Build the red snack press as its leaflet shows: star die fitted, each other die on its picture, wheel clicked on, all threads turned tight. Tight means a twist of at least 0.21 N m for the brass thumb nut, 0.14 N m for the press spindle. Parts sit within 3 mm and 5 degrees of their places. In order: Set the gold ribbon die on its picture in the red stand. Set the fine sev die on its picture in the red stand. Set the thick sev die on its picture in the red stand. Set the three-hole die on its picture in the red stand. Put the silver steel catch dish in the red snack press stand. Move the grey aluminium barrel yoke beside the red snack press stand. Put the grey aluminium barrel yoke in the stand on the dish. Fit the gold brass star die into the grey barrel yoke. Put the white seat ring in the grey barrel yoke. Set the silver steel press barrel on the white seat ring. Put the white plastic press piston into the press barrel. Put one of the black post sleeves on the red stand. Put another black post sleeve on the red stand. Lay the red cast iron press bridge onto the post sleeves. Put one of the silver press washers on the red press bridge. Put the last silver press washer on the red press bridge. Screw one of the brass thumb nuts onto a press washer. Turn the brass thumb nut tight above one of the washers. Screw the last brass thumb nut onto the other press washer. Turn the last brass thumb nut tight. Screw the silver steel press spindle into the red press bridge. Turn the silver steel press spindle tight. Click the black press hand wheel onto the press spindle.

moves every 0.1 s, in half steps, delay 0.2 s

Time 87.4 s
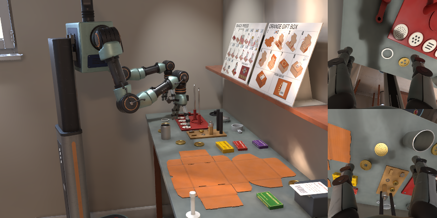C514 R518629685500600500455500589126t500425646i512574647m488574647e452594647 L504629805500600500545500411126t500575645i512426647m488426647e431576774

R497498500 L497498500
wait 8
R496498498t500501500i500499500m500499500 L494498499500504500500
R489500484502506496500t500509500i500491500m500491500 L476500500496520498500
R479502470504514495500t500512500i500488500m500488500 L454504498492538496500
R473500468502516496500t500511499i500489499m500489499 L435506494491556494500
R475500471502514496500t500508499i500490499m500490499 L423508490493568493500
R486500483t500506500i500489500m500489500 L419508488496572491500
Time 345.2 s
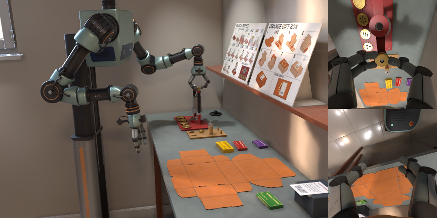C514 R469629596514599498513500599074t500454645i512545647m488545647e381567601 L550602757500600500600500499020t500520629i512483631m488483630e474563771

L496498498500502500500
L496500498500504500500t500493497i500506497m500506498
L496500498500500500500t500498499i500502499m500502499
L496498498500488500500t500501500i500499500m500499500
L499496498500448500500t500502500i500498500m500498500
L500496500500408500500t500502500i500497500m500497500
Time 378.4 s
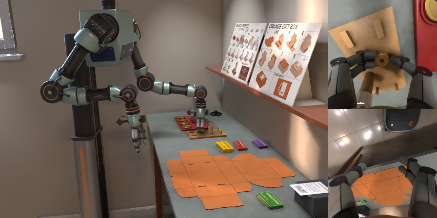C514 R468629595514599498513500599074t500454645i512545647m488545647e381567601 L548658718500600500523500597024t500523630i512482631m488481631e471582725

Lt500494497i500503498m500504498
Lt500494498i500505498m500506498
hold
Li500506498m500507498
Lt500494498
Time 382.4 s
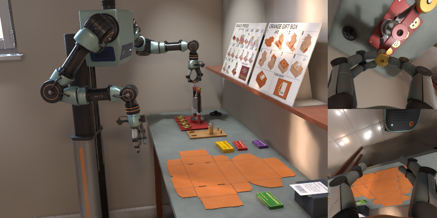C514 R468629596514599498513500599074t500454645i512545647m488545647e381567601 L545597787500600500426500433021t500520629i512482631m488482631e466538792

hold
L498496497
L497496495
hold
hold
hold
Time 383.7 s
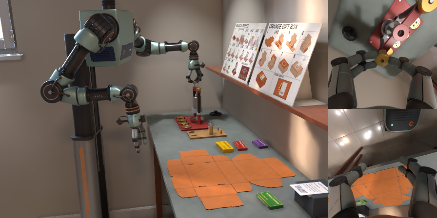C514 R468629596514599498513500599074t500454645i512545647m488545647e381567601 L546598787500600500426500433021t500520629i512482631m488482631e466539792

L499504498
L499504498
L498506497
L498506497
L496506498
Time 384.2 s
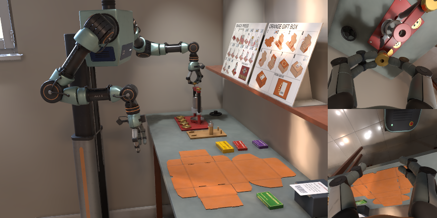C514 R468629596514599498513500599074t500454645i512545647m488545647e381567601 L546600787500600500426500433021t500520629i512482631m488482631e466541791

L498504497
hold
hold
L496498498500546500500
L496498498500594500500
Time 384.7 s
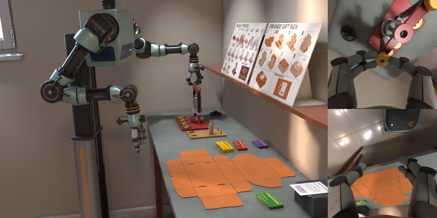C514 R468629596514599498513500599074t500454645i512545647m488545647e381567601 L546602787500600500426500433021t500521630i512482630m488482630e466542790

L496498498501608502500
L496498498500610500500
L497498500500608500500
L497498500500610500500
L497498500500610500500
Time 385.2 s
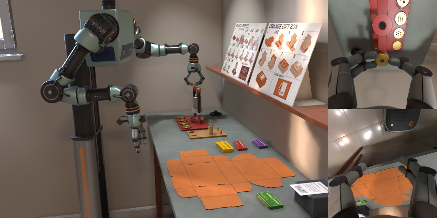C514 R468629596514599498513500599074t500454645i512545647m488545647e381567601 L546602787501600500401501513021t500521630i512482630m488482630e466541791

L499498498500610500500
L499498498500610500500
L499498498502610499500
L499498498502612499500
L499498498500608500500
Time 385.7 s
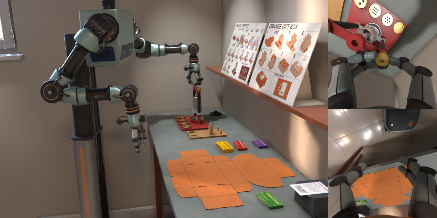C514 R468629596514599498513500599074t500454645i512545647m488545647e381567601 L546602787501600499462501592021t500521630i512482630m488482630e466541791

L499498498500610500500
L499498498502612499500
L499498498502610499500
L499498498501608502500
L500498497501610502500
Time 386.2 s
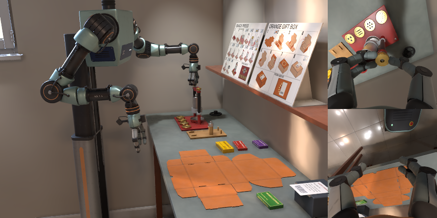C514 R468629596514599498513500599074t500454645i512545647m488545647e381567601 L546602787500600499560500580021t500521630i512482630m488482630e466542790

L500498497502602499500
L500498497500564497500
L500498497499524498500
L500498497500504500500
hold
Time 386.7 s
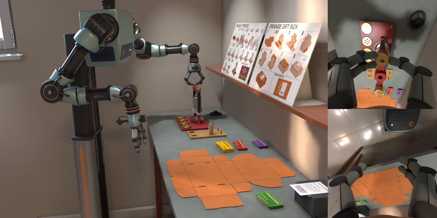C514 R468629596514599498513500599074t500454645i512545647m488545647e381567601 L546602787500600500599500512021t500521630i512482630m488482630e467543790

hold
L500498497500502500500
L500498497500504500500t500494497i500506497m500507496
Lt500498499i500502499m500503499
L500498497500488500500t500501500i500499500m500499500
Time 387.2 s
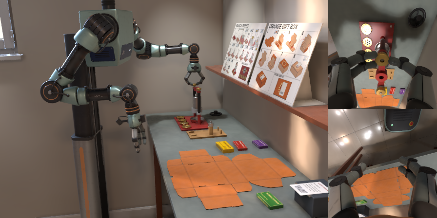C514 R468629596514599498513500599074t500454645i512545647m488545647e381567601 L546602787499600500599501511021t500521630i512482630m488482630e467543789

L499496498502448499500t500502500i500498500m500498500
L499496498502410499500t500503500i500497500m500498500
L499496498502394499500i500498500
L499498498502386499500t500501500m500499500
L497498500500388500500
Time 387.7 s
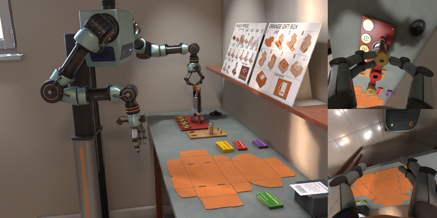C514 R468629596514599498513500599074t500454645i512545647m488545647e381567601 L546602787500600500584500554026t500523630i512479631m488479631e467542790

L494498499500388500500
L494498499500390500500
L496498498500388500500t500499500
L496496498500388500500
L496496498500390500500
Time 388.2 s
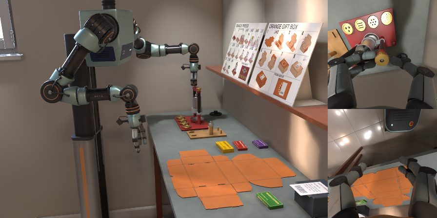C514 R468629596514599498513500599074t500454645i512545647m488545647e381567601 L546602788500600500494500600028t500524630i512479631m488479631e466542790

L498498497500388500500
L498498497500388500500
L498496497500390500500
L498496497500388500500
L498498497500386500500
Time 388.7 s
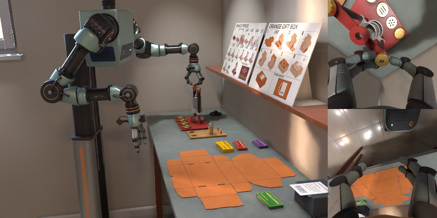C514 R468629596514599498513500599074t500454645i512545647m488545647e381567601 L545602787500600500410500544027t500523630i512479631m488479631e466542790

L498498497500388500500
L498498497500390500500
L498498497500386500500
L500496497500390500500
L500496497500388500500
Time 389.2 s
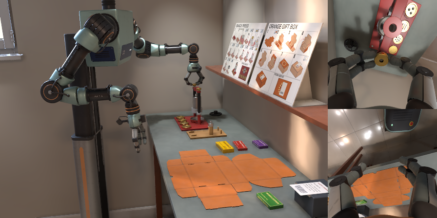C514 R468629596514599498513500599074t500454645i512545647m488545647e381567601 L545602787500600499418499443027t500523630i512479631m488479631e466542790

L499498496500390500500
L498498497501386502500
L499498498501390502500
L499498498502390499500
L499498498502388499500
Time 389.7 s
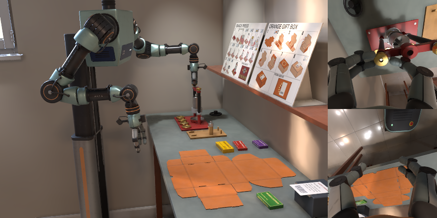C514 R468629596514599498513500599074t500454645i512545647m488545647e381567601 L546602787500600499510499400027t500523630i512479631m488478631e467542790

L499498498500390500500
L500498500500390500500t500498500i500502500m500502500
L499498498500418500500t500495500i500505500m500505500
L499498498500464500500m500505500
L498498497500522500500t500500499i500501499m500501499
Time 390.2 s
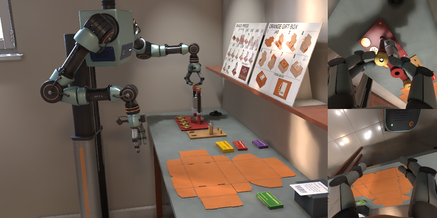C514 R468629596514599498513500599074t500454645i512545647m488545647e381567601 L546602787500600500590500456025t500522630i512479631m488479631e467543790

L498498497500578500500t500497498i500503498m500503498
L498498497500604500500t500493496i500506497m500506497
L498498497500610500500t500491495i500508496m500507496
L498498497500612500500t500492496
L498498497499614498500t500491496i500509497m500508497
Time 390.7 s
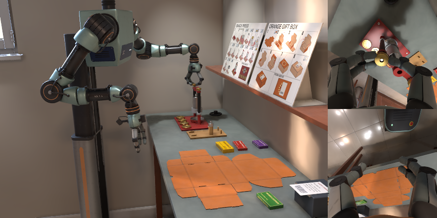C514 R468629596514599498513500599074t500454645i512545647m488545647e381567601 L546602787500600500559500419022t500520629i512481631m488481631e467543790

L496496498499612498500i500508497
L496496498500612500500
L496496498500610500500
L496496498500610500500
L496496498502610499500
